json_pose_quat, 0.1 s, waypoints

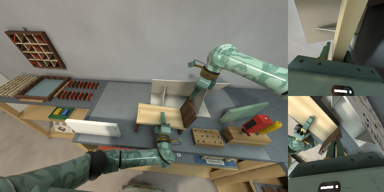R 524 -215 248, 1 16 -99, 86 -50 -8, 6. L 475 -68 108, 100 3 1, 0 16 -99, 36. Base. Head 5 46. Camera 130 6 625, 70 6 -72, 8 -100 0
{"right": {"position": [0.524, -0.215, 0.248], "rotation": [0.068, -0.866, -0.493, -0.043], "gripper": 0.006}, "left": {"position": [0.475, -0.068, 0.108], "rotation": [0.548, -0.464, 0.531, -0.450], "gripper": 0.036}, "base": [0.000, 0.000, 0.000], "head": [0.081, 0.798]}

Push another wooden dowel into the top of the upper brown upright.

{"right": {"position": [0.522, -0.219, 0.241], "rotation": [0.068, -0.867, -0.492, -0.042], "gripper": 0.000}, "left": {"position": [0.474, -0.069, 0.108], "rotation": [0.547, -0.465, 0.529, -0.452]}, "head": [0.074, 0.798]}
